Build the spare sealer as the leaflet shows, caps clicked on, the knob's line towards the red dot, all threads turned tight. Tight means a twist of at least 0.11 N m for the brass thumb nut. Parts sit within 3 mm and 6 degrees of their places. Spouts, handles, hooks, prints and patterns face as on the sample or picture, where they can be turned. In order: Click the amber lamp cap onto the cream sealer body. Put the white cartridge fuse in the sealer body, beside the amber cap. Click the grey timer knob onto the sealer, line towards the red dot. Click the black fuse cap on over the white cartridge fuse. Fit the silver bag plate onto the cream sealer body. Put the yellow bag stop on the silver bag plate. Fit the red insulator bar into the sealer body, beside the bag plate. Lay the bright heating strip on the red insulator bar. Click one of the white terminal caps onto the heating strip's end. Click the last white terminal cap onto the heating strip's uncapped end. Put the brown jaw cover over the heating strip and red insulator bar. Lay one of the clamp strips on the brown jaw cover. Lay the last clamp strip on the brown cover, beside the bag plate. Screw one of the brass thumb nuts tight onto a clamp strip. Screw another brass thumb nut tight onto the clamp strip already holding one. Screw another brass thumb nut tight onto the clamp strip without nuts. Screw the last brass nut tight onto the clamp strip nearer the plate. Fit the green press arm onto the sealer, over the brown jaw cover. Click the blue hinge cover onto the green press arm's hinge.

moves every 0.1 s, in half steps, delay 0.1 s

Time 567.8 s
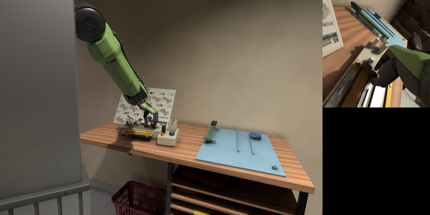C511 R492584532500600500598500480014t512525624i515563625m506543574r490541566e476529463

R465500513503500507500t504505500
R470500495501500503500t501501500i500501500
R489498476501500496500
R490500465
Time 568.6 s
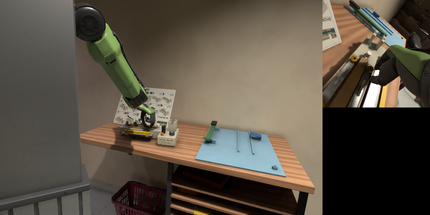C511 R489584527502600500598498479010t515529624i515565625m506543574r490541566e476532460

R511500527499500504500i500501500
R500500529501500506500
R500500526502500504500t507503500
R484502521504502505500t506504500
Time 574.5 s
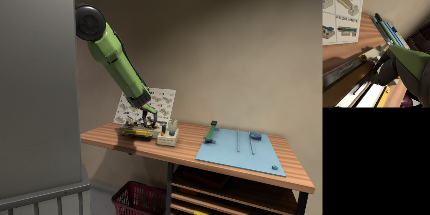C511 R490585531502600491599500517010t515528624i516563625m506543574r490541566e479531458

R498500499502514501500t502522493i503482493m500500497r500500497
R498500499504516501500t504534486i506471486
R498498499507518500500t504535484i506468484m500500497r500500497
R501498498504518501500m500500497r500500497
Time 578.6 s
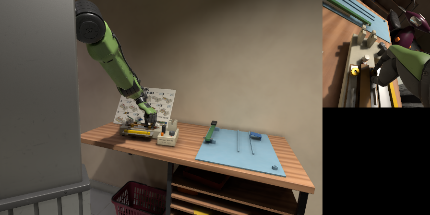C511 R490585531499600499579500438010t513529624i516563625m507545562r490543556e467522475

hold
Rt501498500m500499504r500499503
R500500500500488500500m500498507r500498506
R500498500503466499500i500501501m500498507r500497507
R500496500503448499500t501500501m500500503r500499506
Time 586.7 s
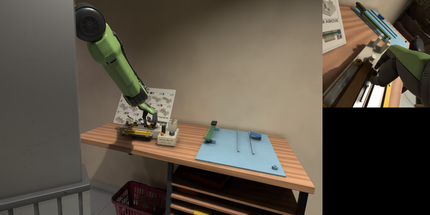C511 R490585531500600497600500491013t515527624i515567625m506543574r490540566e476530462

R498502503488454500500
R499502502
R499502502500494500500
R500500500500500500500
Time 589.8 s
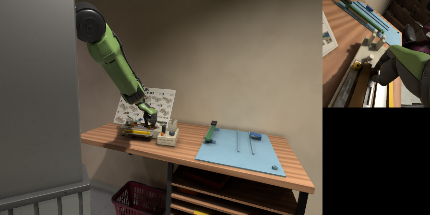C511 R491585531500600500593500464005t510532623i517560625m507545563r490543556e472528466

R497498498500516500500
Rt515536482i506468483
hold
hold
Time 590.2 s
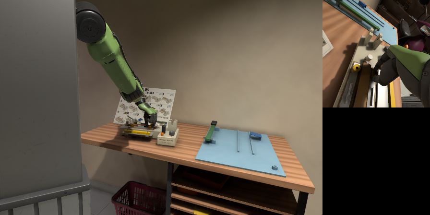C511 R491585531500600501589500455005t509532623i517559625m507545563r490543556e471527469

Rt509519494i502483494
Rt499500500i500499500
Rt500498500i500501500
Rt500497500i500502500
Rt501497500i500503500
Rt502495500i499505499m500499503r500499502
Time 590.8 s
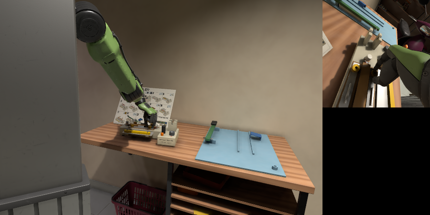C511 R491585531500600500589500454009t508530623i517563626m507545563r490543556e471527469

Rt504496500i499506499m500500506r500498506
Rt505498501i499504500m500500506r500497507
Ri499501501m500500506r500498506
Rm500499505r500499504
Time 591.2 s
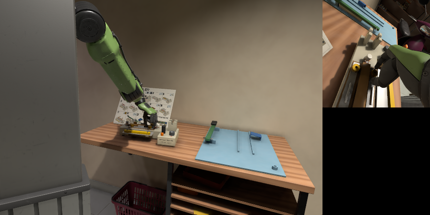C511 R490585531500600500589500454016t513525624i516569625m507544569r490541562e470527469

Rt501500500m500500502r500500503
Rt501500500m500500502
Rm500500502
R500490500
R497472501498500499500
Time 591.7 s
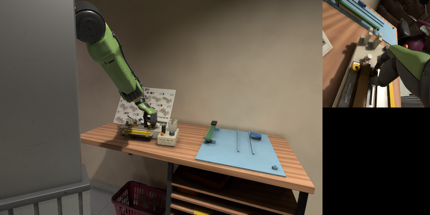C511 R490585531500600500589500454015t514526624i515568626m507544573r490540566e470527469

R497458501
R497454501499500497500
R498464499
R500482500
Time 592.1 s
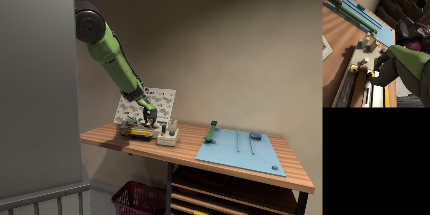C511 R490578531501600500589499454015t515526624i515568626m507543574r490540566e472526469

R500496500
hold
hold
Rt500499500i500502500m499500501
Rt500491502i500511502m499501510r500499505
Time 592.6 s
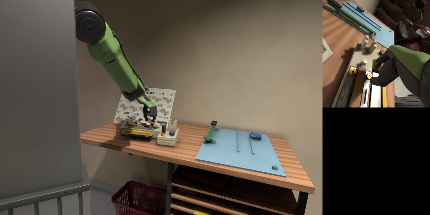C511 R490576531502600500589498454015t515526624i515568626m507543574r490540566e472526469

Rt500478502i501524502m498514535r499501525
Rt500469500i505531499m498537547r498527550
Rt501472496i505525496m498557537r498555549
Ri504514497m500543516r499563527
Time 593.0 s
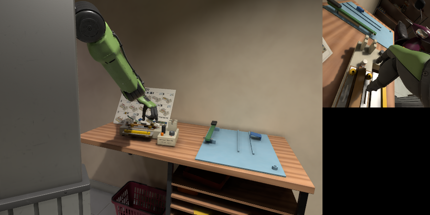C511 R490576531502600500589498454066t515500626i518597627m504566618r489551607e472526469

Rt500492498i502506498m500526501r500537506
Rm500512499r500517498
Rt500499500r500507499
hold
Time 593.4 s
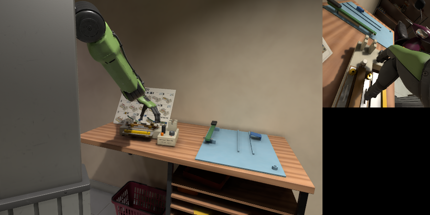C511 R490576531502600500589498454096t515488623i521606624m504605625r488603622e472526469

hold
R517490507498492499500t500512501i500489501m500492500r500493500
R536482514498482499500t500517501i500483501m500487500r500488500
R559472527497468498500t500516501m500487500r500489500
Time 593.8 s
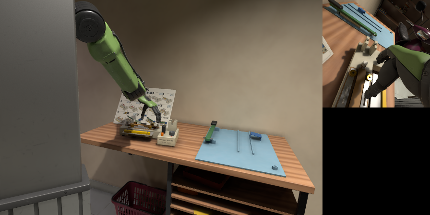C511 R492575532502600499591498458091t515495624i521599625m504602625r488602622e473525469

R571468534496460499500t500513500i500488500m500487500r500489500
R576470538495458497500t500514500i500487500m500488500r500489500
R570476536496460495500t500513500i500487500m500488500r500489500
R556476527496468495500t500505500i500495500m500488500r500489500
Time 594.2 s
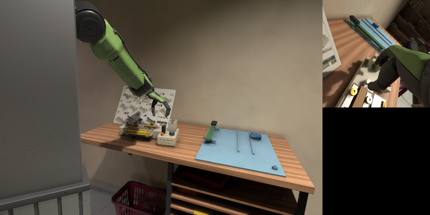C511 R506569539504600496599496484055t515513624i521581625m504585625r488587622e480520470

R540476519498478496500t500502500i500496500m500495500r500489500
R521484512499488497500t500502500m500495500r500495500
Rm500499500r500496500
Rt501515497i500491499m500496499
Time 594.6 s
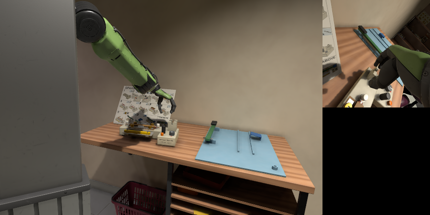C511 R514565542506600495600494498043t515518624i521575625m504576625r488576622e484517470

R498500499501500498500t500504500i500497500m500499500
Rt501514497i500492499m500495499
Rt499493502i500504501m500500501
R500498500t499493501
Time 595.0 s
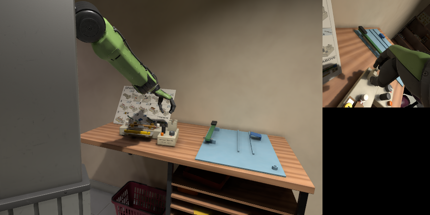C511 R514565542507600496600493498026t516529623i521568625m504572624r488575622e484517469

B502500494
Rt500496500i500502500m500501500 B504500483
B507500470
R503502499 B509500459
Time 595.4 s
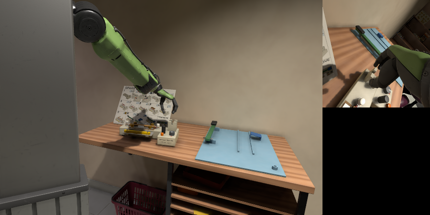C511 R519565539507600496600493495039t515520624i521574626m504574625r488575622e486517468

B511500450
B513499441
R500498500 B515499433
B516499428
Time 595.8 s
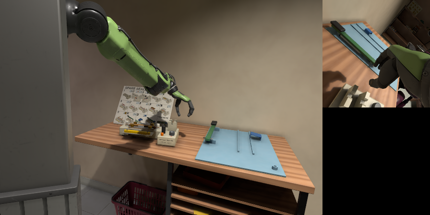C511 R542565524506600494597493479040t515519624i521574626m504574625r488575622e497517461

B516499426
R501500498 B516499423
B515499422
B515499425
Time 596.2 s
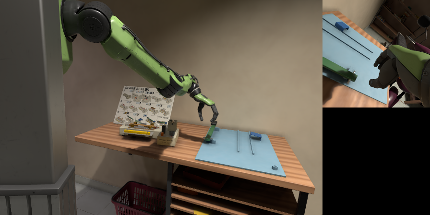C511 R570565499505600493590493457040t515519624i521574626m504574625r488575622e511517447

B514499429
B513499436
R499500502 B510499445
B508499454
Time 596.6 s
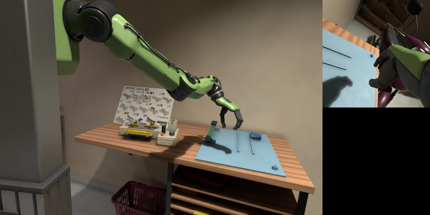C511 R589565471503600492580493440040t515519624i521574626m504574625r488575622e521517431

R497498501 B506499465
B504499476
B502499489
R496500502 B508499495
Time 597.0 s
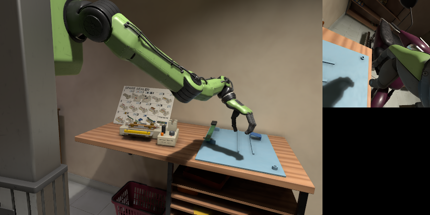C511 R595565458503600492575493434040t515519624i521574626m504574625r488575622e525517423

B521499497
B537499499
B550500506
B558501507
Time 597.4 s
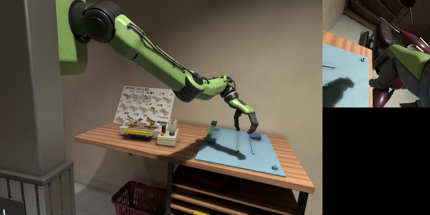C511 R599565462503600493573493432040t515519624i521574626m504574625r488575622e528517427

B560501506
B557501504
B549501503
B536501503
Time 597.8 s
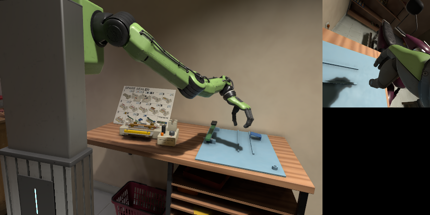C511 R605566487502600492573493432040t515519624i521574626m504574625r488575622e534517450

R499498497 B521501503
B509501507
B506502518
R497496498 B510502534
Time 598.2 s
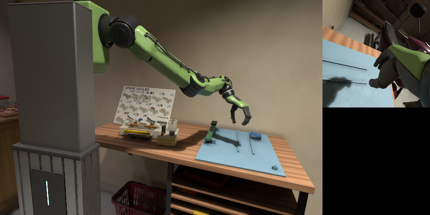C511 R607566497502600492574493433040t515519624i521574626m504574625r488575622e536517461

B517502551
R498504513 B521503561
B522503563
B520502555
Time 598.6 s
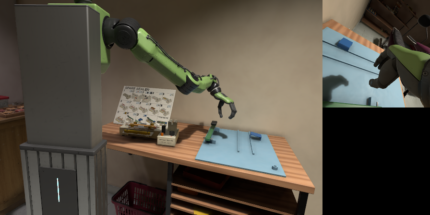C511 R597566531503600493583493444040t515519624i521574626m504574625r488575622e534517482

R497496493500500500500 B515502539
R500496493 B508502520
R503498495
R506500494
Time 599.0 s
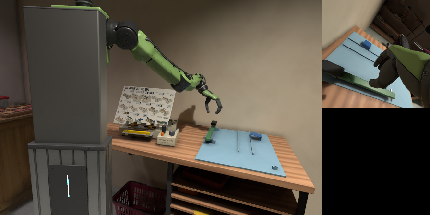C511 R588565553504600493588493453040t515519624i521574626m504574625r488575622e529517501

hold
hold
hold
hold
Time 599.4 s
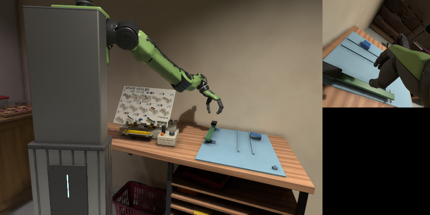C511 R589565552504600493588493452040t515519624i521574626m504574625r488575622e529517501

hold
hold
R502516501502498501500 B500500500
R502532504502494501500
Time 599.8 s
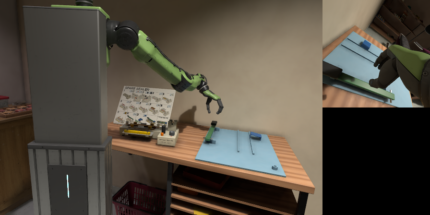C511 R589565552504600493588493453040t515519624i521574626m504574625r488575622e529517501

R502548504502492504500
R501554503502492504500
R501556503503492502500
R500556500504490501500
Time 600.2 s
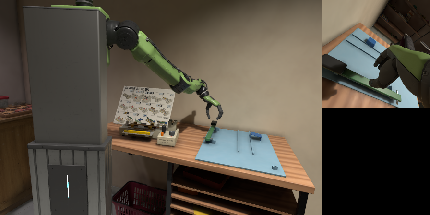C511 R589576552502600495590496457040t515519624i521574626m504574625r488575622e527519502

R500556500504490501500
R497556501505492503500
R499550502506496502500
R499544502506498502500
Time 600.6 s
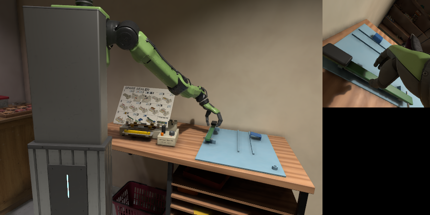C511 R589587552501600498593499463040t515519624i521574626m504574625r488575622e525521502

R500534500506500502500
R500524500503500502500
R500512500502500501500
hold
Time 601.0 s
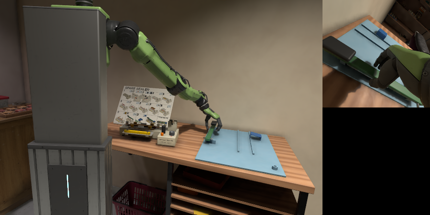C511 R589594553499600502593501463040t515519624i521574626m504574625r488575622e523522504

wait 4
R501498498
hold
hold
hold
Rt500505500i500495500m500495500r499494500
hold
Rt500505500i500495500m500495500r500494500
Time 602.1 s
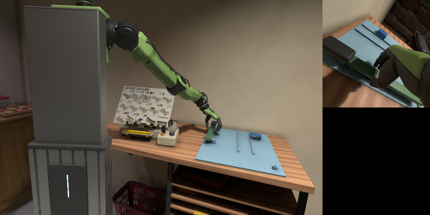C511 R589594553499600502593501463035t515522624i521572626m504572625r487572622e523522504

Rt500504500i500494500m500495500r500494500
Rt500504500i500494500m500495500r500494500
Rt500499500i500494500m500495500r500494500
Ri500494500m500495500r500494500
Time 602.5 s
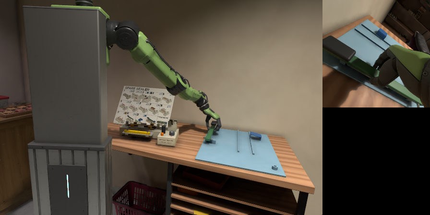C511 R589594553499600502593501463025t515525625i521565626m504565625r487564622e523522504

Ri500499500m500495500r500499499
Rm500495500
Rt500502500i500499500m500499500r500499499
Rt501513498i500491498m500497499r500499500
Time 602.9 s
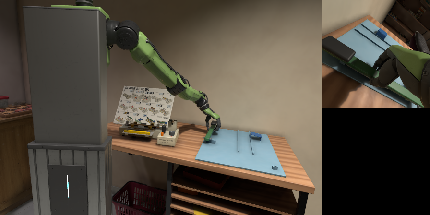C511 R589594552499600502593501463025t515522625i521563626m504561626r487562621e523522504

Rt502524494i499486496m500495497r501498500
Rt503530490i499483494m500492496r501497499
Ri499483493r501496499
Rt503530490i499481493m501490496r500496499
hold
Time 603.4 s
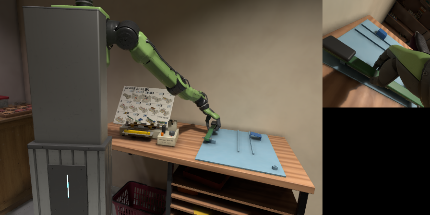C511 R589594553499600502593501463020t515526624i521561626m503561625r488561621e523522504

hold
hold
R497478501497498498500
R493454503494496494500
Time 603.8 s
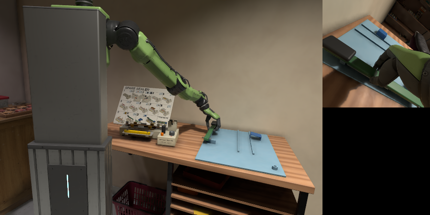C511 R589594552499600501593501463020t515525625i520560626m504560625r488560621e523522504

R477442509492484490500
R454442508489472491500
R436450503487464491500
R427454498486464493500
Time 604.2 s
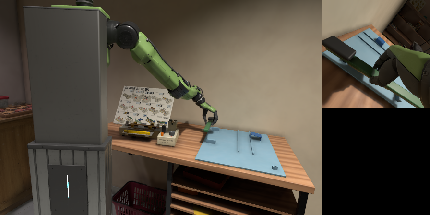C511 R583583553506600495597493477020t516525625i520561626m504560625r488560621e525525496

R422458492484464495500t501530489
R419458485483464496500
R418458479482466498500
R416458478481466500500
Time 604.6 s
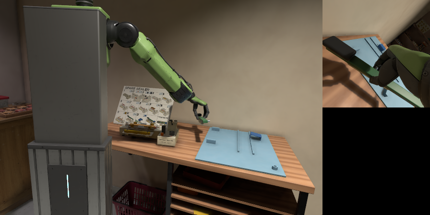C511 R568574550513598486599488503020t516525625i520561626m504560625r488560621e526528483

R414460477481466500500
R416462476483466501500
R414462477486466503500t500530489
R412462481488466504500
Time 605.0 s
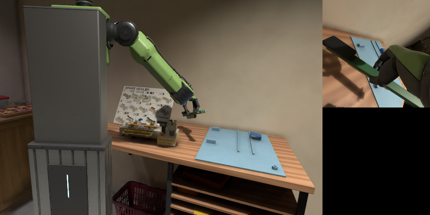C511 R551566545518596478595489528020t516525625i520561626m504560625r488560621e527529475

R409464486491464506500
R408468490493464507500
R407472499496462509500
R407474506498462513500
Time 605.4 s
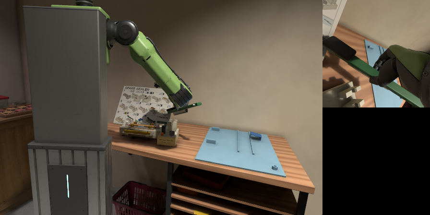C511 R533559541520595477585495552020t516526625i520561626m504560625r488560621e525531471

R405480514500462514500t499529489
R408484521502464516500
R409488526503464517500
R409492529503464517500
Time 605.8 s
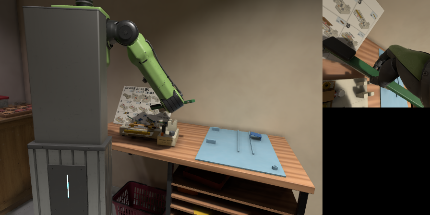C511 R514555545516597483568502573020t515525624i520560626m504560625r488560621e516538472

R410498532503464517500
R410500534505464515500
R410504534505464515500
R410506534503464514500
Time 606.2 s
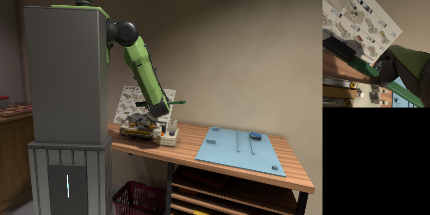C511 R496555552509599489547506588020t515525624i520560626m504560625r488560621e502546477

R411510533504464512500
R410510532507464512500
R412510528510464511500
R416508526511468509500
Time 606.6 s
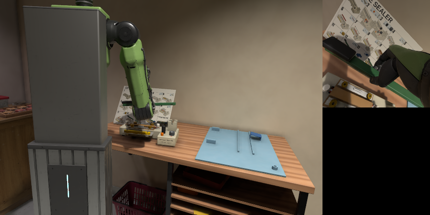C511 R478557559503600494522505597020t515525624i520560626m504560625r488560621e484552481

R427506519510474507500
R442502515508480505500
R468500508505488503500
R488500504
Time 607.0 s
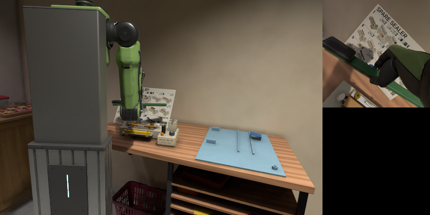C511 R464559563499600500504500600020t515525624i520560626m504560625r488560621e469554480

hold
hold
B499500499
B493500489
